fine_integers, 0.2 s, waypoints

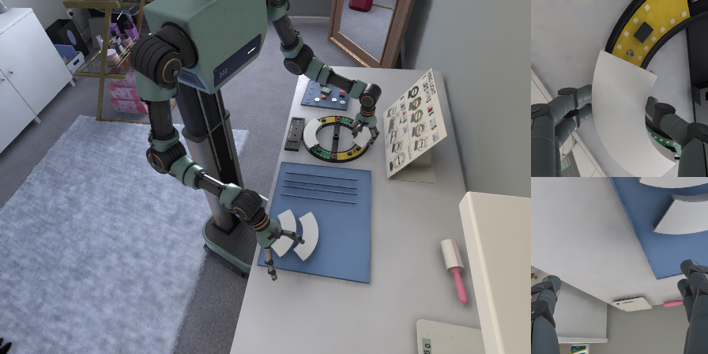R 470 -290 137, 55 0 -83, 0 100 0, 126, tips 0 -75 146, 12 74 147, -12 74 147. L 421 403 60, 1 3 -100, -100 -2 -1, 51, tips 0 34 145, 12 -33 146, -12 -34 147. Base. Camera 755 -672 1121, -42 48 -77, 81 58 -8
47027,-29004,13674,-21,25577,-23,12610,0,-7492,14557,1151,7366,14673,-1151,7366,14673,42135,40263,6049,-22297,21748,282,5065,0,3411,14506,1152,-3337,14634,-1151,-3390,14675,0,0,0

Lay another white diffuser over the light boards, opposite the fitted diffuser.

47045,-29004,13669,-19,25573,-15,12610,0,-7487,14559,1152,7360,14675,-1151,7360,14675,42100,40275,5499,-22290,21755,294,3571,0,1357,13927,1151,-1754,14264,-1152,-1706,14288,-2,8,1
